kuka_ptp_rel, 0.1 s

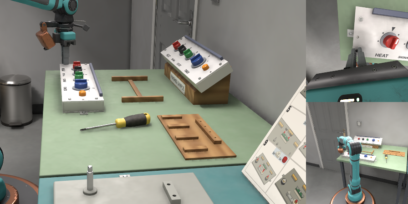R joints -64 -15 120 0 75 -155, 253 388 53, 0 0 -100, 62 -78 0, 7. Base. Camera 774 -1249 448, -10 95 -31, 99 11 4

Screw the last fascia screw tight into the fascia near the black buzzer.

PTP_REL {A1 0.01, A2 0.02, A3 -0.01, A4 0.02, A5 0.00, A6 11.99}
GRIP(0.3)
